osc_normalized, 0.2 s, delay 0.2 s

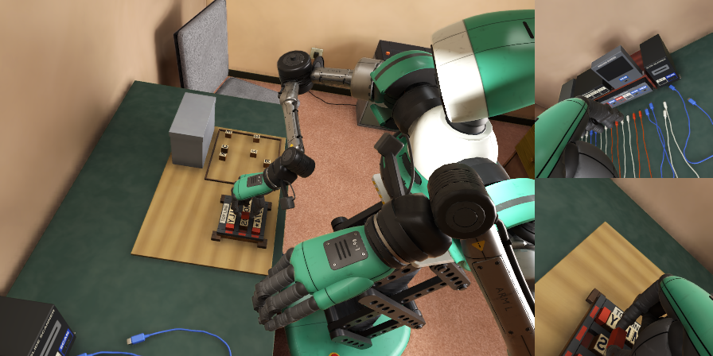R 432 -84 89, 0 0 -100, 97 -23 0, 8, tips 15 29 124, 16 60 125, 6 44 67, -10 40 59, -21 40 53. L 438 302 449, 0 0 -100, -100 0 0, 96, tips 15 12 123, 21 -106 124, 4 -106 125, -13 -107 122, -28 -104 102. Base. Camera 583 499 902, -21 -64 -74, -98 18 12

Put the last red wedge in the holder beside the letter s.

[-0.001, 0.006, -0.070, -0.003, 0.000, -0.009, 1.00, 0.000, 0.000, 0.000, 0.000, 0.000, 0.000, 0.000, 0.004, -0.010, 0.000, 0.000, 0.000, -0.002, 0.005, -0.006, 0.000, 0.000, 0.000, 0.000, 0.000, 0.000, -1.00, 0.000, 0.000, 0.000, 0.000, 0.000, 0.000, 0.000, 0.000, 0.000, 0.000, 0.000, 0.000, 0.000, 0.000, 0.000, 0.000, 0.000, 0.000]
